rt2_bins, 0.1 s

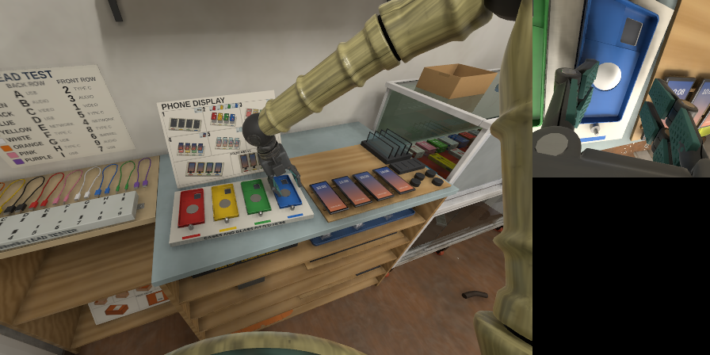R 668 -64 910, 10 -38 -92, 23 -89 40, 60. Base. Camera 136 2 1390, 76 0 -65, 1 -100 0

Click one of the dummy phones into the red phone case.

0 124 112 132 139 130 131 81 128 128 128
